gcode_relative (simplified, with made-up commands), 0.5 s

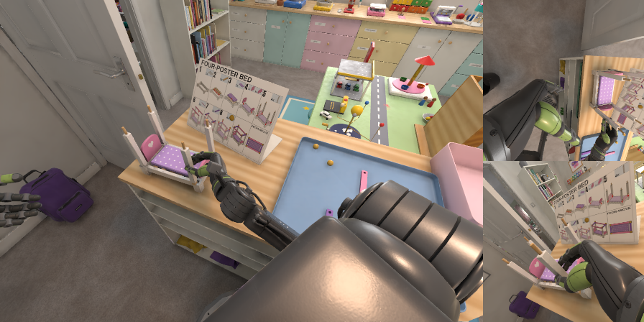R 477 -159 158, 79 51 -35, 54 -84 0, 14, tips 16 30 125, 24 60 126, 6 59 125, -10 42 59, -21 41 53. L 507 166 285, -17 -90 -40, -38 -31 87, 96, tips 15 12 123, 21 -106 124, 4 -106 125, -13 -107 122, -28 -104 102. Base. Head -37 49. Camera 84 -46 619, 52 -39 -76, -61 -80 0

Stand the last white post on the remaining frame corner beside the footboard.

T1 G91 G1 X2.6 Y-7.0 Z1.4 A-0.9 B-1.2 C0.3 S0.0
T2 G91 G1 X0.1 Y0.0 Z-0.1
